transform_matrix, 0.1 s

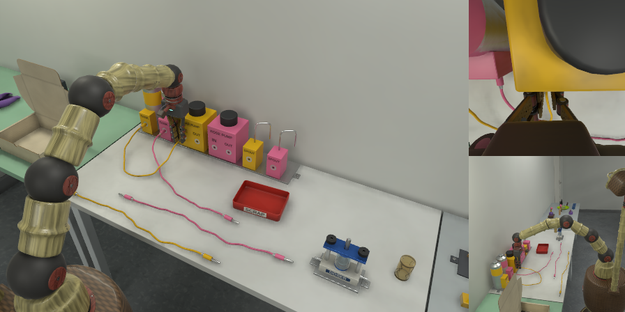R 757 113 68, 5 0 -100, 3 -100 0, 11. Base. Camera -202 -669 954, 68 38 -63, 48 -88 0
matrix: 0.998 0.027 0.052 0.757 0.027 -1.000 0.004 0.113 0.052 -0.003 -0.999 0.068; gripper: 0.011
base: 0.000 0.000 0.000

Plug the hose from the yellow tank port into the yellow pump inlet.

matrix: 0.996 0.025 0.085 0.758 0.024 -1.000 0.003 0.113 0.085 -0.001 -0.996 0.068; gripper: 0.000
